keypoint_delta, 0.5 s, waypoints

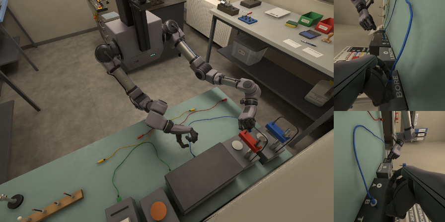R 87 718 351, 43 62 -66, 89 -16 43, 11, tips 15 28 109, 22 64 109, 5 43 74, -11 40 66, -27 38 59. L 413 777 458, 31 65 -69, 84 15 53, 1, tips 15 -35 108, 22 -57 109, 5 -45 62, -12 -43 55, -28 -40 50. Base. Camera 815, -4 78 62, 100 5 0

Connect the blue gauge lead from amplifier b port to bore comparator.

R500500500496500497504499501t500500500i500500500m500500500r500500500l500501499 L505497491497499497504500501t504483492i499516489m500500499r500501500l500501501 B500500500
